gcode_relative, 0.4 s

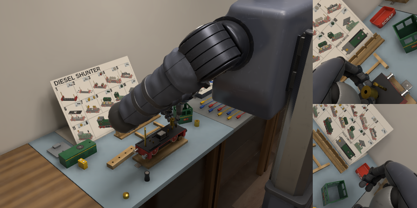R 439 -299 258, 0 1 -100, 94 34 0, 32, tips 15 24 124, 23 70 125, 6 70 125, -10 40 66, -21 39 60. L 398 -80 120, 0 0 -100, -98 20 0, 16, tips 15 -30 124, 24 -61 125, 6 -60 126, -10 -43 56, -22 -42 51. Base. Camera -257 766 774, 58 -66 -48, -75 -66 0

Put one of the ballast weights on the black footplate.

T2 G91 G1 X0.1 Y0.3 Z-5.0 A1.9 B-0.4 C-0.1 S1.6
